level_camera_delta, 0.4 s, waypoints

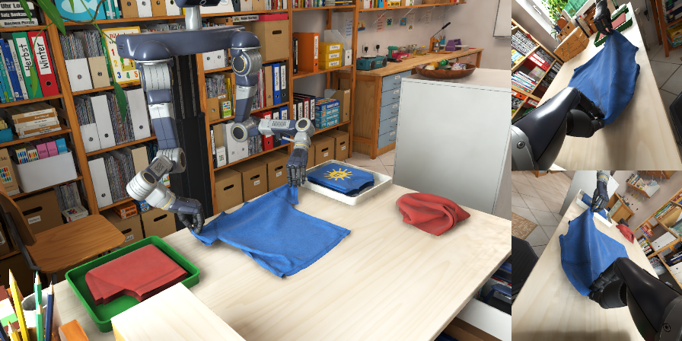R -232 651 1109, 13 99 6, 91 -14 39, 0, tips 14 38 125, 20 51 126, 2 47 125, -12 47 122, -28 49 109. L 114 651 1420, -5 99 -13, 36 14 92, 0, tips 15 -40 125, 22 -52 126, 2 -47 125, -13 -47 121, -27 -49 109. Base. Camera 717, -2 38 92, 100 5 0

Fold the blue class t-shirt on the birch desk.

R484516515500503502500t505536482i499480491m502491495r500501500 L486516518502503499500t505467483i497522490m502508495r500499501l500500500 B500500500
